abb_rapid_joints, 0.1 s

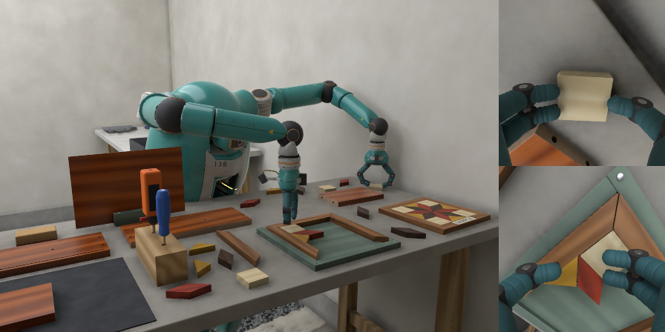R joints 100 49 -83 85 90 -80 -69, 554 -146 56, 4 -5 -100, -59 80 -6, 39, tips 0 -28 130, 12 27 131, -12 28 131. L joints 81 93 -87 92 -80 63 43, 450 490 12, 0 -1 -100, 88 47 0, 45, tips 0 34 132, 12 -29 130, -12 -28 130. Torso joints 447. Base. Camera 1235 -932 432, -71 67 -21, 69 72 -1
T_ROB_R: MoveAbsJ [99.6,49.4,-83.1,84.7,89.7,-80.2,-69.4], vmax, fine, tool0;
T_ROB_R: g_MoveTo 39.1;
T_ROB_R: Set_thumb [0.0,-28.5,129.8];
T_ROB_R: Set_index [11.5,27.3,131.1];
T_ROB_R: Set_middle [-11.5,28.1,131.3];
T_ROB_L: MoveAbsJ [81.5,92.9,-87.4,91.7,-79.6,63.4,43.2], vmax, fine, tool0;
T_ROB_L: g_MoveTo 45.2;
T_ROB_L: Set_thumb [0.0,33.9,132.2];
T_ROB_L: Set_index [11.5,-28.5,130.2];
T_ROB_L: Set_middle [-11.5,-28.4,130.1];
Set_torso [447.2];
Set_base [0.0,0.0,0.0];

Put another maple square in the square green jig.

T_ROB_R: MoveAbsJ [98.7,56.9,-83.4,96.2,87.9,-81.5,-49.2], vmax, fine, tool0;
T_ROB_R: Set_thumb [0.0,-28.4,129.8];
T_ROB_R: Set_index [11.5,27.4,131.0];
T_ROB_R: Set_middle [-11.5,28.2,131.2];
T_ROB_L: MoveAbsJ [82.1,93.6,-86.9,92.2,-79.4,64.5,43.2], vmax, fine, tool0;
T_ROB_L: g_MoveTo 29.2;
T_ROB_L: Set_thumb [0.0,30.2,130.1];
T_ROB_L: Set_index [11.5,-26.2,129.8];
T_ROB_L: Set_middle [-11.5,-26.1,129.7];
Set_base [0.1,0.0,0.0];
